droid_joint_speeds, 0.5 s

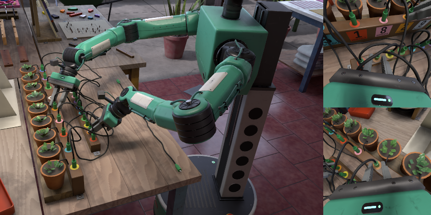R joints 79 6 -84 64 -95 45 -11, 741 166 94, 29 63 -72, 91 -42 0, 25. L joints 91 61 -114 125 -152 57 84, 591 268 53, 71 -6 -70, -8 -100 0, 26. Torso joints 591. Camera 464 1273 803, -11 -84 -54, -99 8 8

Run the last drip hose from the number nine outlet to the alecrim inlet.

[0.07, 0.13, 0.00, 0.20, 0.00, 0.07, 0.09, 0.77, 0.09, 0.10, 0.03, 0.18, 0.12, 0.11, -0.09, 0.77, 0.003]
